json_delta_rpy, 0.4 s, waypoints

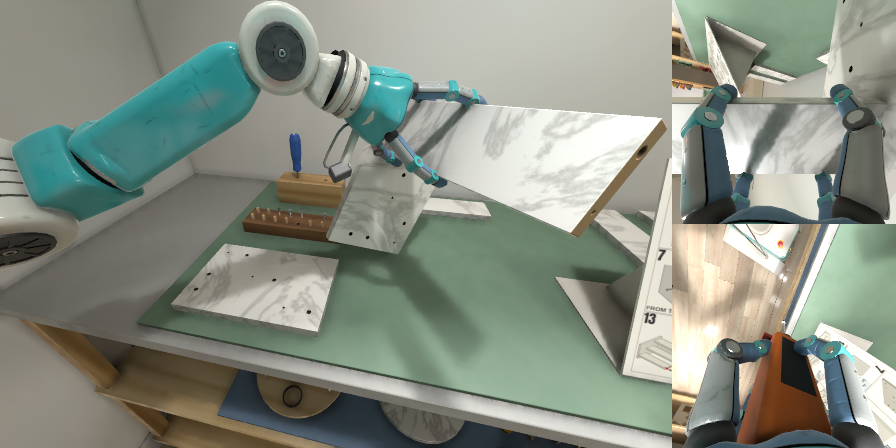R 362 -307 241, -1 -1 -100, 97 -26 0, 36, tips 0 -25 122, 24 0 122, 0 25 122, -26 0 122. L 527 40 297, 57 -70 -43, 27 66 -70, 115, tips 0 69 123, 69 0 122, 0 -60 126, -60 0 126. Base. Head 22 35. Camera 159 32 391, 77 30 -57, 37 -93 0

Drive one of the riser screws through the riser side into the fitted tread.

{"right": {"position": {"x": -0.6, "y": 0.1, "z": 1.2}, "grip": 0.17, "thumb": {"thumb_x": 0.0, "thumb_y": 34.0, "thumb_z": -23.0}, "index": {"index_x": -48.0, "index_y": 5.0, "index_z": -44.0}, "middle": {"middle_x": 2.0, "middle_y": -48.0, "middle_z": -50.0}, "ring": {"ring_x": 46.1, "ring_y": 7.0, "ring_z": -42.0}}, "left": {"position": {"x": -25.7, "y": -19.1, "z": -38.4}, "rotation": {"roll": 17.0, "pitch": -17.8, "yaw": -13.7}, "grip": 0.79, "thumb": {"thumb_x": 0.0, "thumb_y": -54.1, "thumb_z": -3.0}, "index": {"index_x": -51.2, "index_y": 14.0, "index_z": -2.0}, "middle": {"middle_x": -2.0, "middle_y": 48.9, "middle_z": -6.0}, "ring": {"ring_x": 68.0, "ring_y": 13.0, "ring_z": -19.0}}, "base": {"forward": -0.1, "left": 0.0, "turn_left": 0.0}}
